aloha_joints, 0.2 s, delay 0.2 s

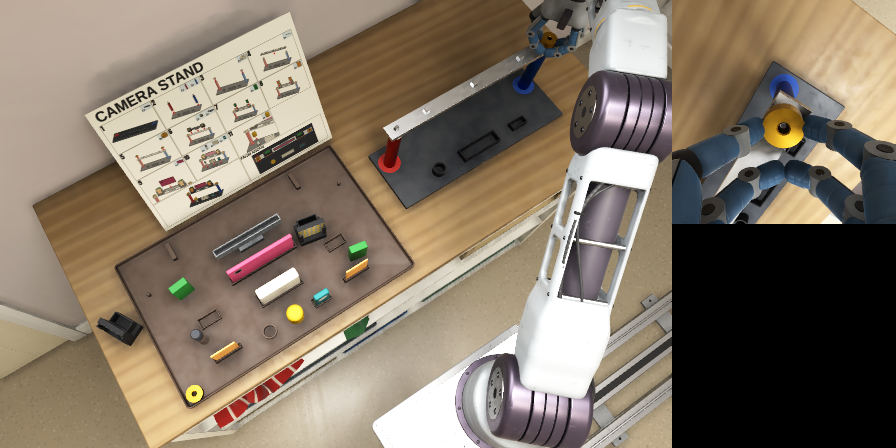R joints 43 47 59 0 74 104, 794 -485 180, 0 0 -100, -84 -54 0, 26, tips 18 -21 147, 18 21 146, -18 7 141, -18 -7 141. Torso joints 420. Camera 418 272 1097, 29 -19 -94, -54 -84 0
[0.755, 0.822, 1.036, 0.004, 1.285, 1.809, 0.20, 0.018, -0.021, 0.147, 0.018, 0.021, 0.146, -0.018, 0.007, 0.141, -0.018, -0.007, 0.141, 0.420]

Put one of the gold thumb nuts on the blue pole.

[0.739, 0.855, 0.973, 0.005, 1.312, 2.698, 0.08, 0.019, -0.007, 0.141, 0.017, 0.004, 0.140, -0.018, 0.004, 0.140, -0.018, -0.004, 0.140, 0.420]
